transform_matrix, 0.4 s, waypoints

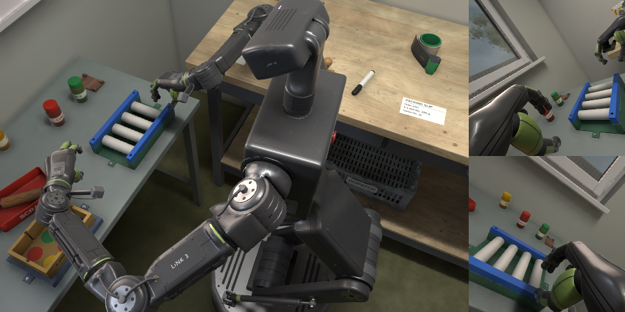R 465 -172 154, 30 6 -95, 94 -17 28, 34, tips 15 22 124, 23 72 126, 7 72 125, -10 41 66, -22 39 59. L 574 147 192, 23 -53 -82, -43 70 -57, 47, tips 15 -16 124, 24 -78 126, 6 -78 125, -10 -40 66, -21 -40 59. Base. Camera -48 629 1147, 19 -55 -81, -95 -32 0
right matrix: 0.140 0.944 0.299 0.465 0.984 -0.167 0.065 -0.172 0.111 0.285 -0.952 0.154; gripper: 0.034; thumb: 0.015 0.022 0.124; index: 0.023 0.072 0.126; middle: 0.007 0.072 0.125; ring: -0.010 0.041 0.066; little: -0.022 0.039 0.059
left matrix: -0.871 -0.434 0.228 0.574 -0.486 0.697 -0.527 0.147 0.070 -0.570 -0.819 0.192; gripper: 0.047; thumb: 0.015 -0.016 0.124; index: 0.024 -0.078 0.126; middle: 0.006 -0.078 0.125; ring: -0.010 -0.040 0.066; little: -0.021 -0.040 0.059
base: 0.000 0.000 0.000

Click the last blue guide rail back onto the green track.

right matrix: 0.147 0.937 0.317 0.462 0.986 -0.166 0.033 -0.178 0.084 0.307 -0.948 0.150; gripper: 0.035; index: 0.023 0.072 0.125; middle: 0.007 0.071 0.125; ring: -0.010 0.040 0.066
left matrix: -0.871 -0.432 0.233 0.575 -0.486 0.692 -0.535 0.147 0.070 -0.579 -0.812 0.191; gripper: 0.048; ring: -0.010 -0.041 0.065; little: -0.022 -0.040 0.059
base: 0.001 0.000 0.000
